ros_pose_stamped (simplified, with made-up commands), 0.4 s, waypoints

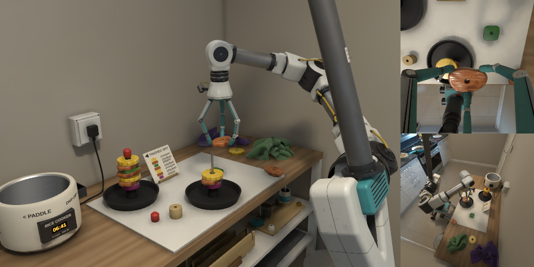R 579 -150 1013, 0 0 -100, -52 -86 0, 61, tips 0 -37 199, 30 18 199, -34 19 199. Base. Camera -104 776 1411, 61 -73 -31, -77 -63 -4
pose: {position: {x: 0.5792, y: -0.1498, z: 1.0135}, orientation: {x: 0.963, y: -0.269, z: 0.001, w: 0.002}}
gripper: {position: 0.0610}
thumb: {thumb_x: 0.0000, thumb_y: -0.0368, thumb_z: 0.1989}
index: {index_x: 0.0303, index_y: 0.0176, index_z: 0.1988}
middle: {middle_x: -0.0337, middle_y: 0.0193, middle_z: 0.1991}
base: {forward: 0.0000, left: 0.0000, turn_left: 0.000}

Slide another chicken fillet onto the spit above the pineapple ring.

pose: {position: {x: 0.5719, y: -0.0825, z: 1.0209}, orientation: {x: 0.962, y: -0.275, z: 0.000, w: -0.001}}
gripper: {position: 0.0465}
thumb: {thumb_x: 0.0000, thumb_y: -0.0307, thumb_z: 0.1981}
index: {index_x: 0.0213, index_y: 0.0166, index_z: 0.1978}
middle: {middle_x: -0.0227, middle_y: 0.0113, middle_z: 0.1971}
